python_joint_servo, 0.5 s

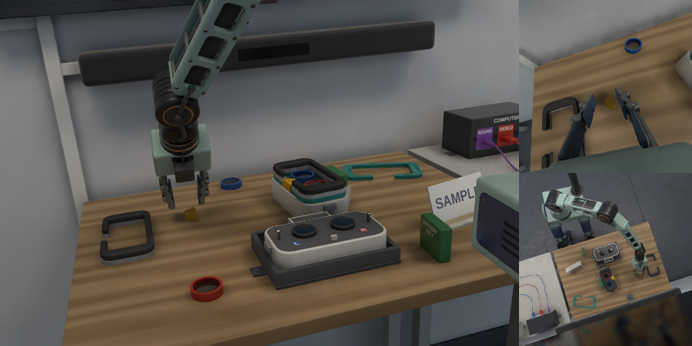R joints -58 63 -15 76 138 -24 89, 586 455 51, 61 1 -80, 3 -100 0, 46. Torso joints 353. Camera -322 452 409, 93 -15 -34, -18 -98 -7
arm.servo_j([-1.019, 1.093, -0.257, 1.329, 2.403, -0.419, 1.554])
arm.gripper.move(0.046)
torso.move(0.353)

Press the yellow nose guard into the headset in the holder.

arm.servo_j([-1.011, 1.098, -0.250, 1.336, 2.399, -0.405, 1.550])
torso.move(0.352)
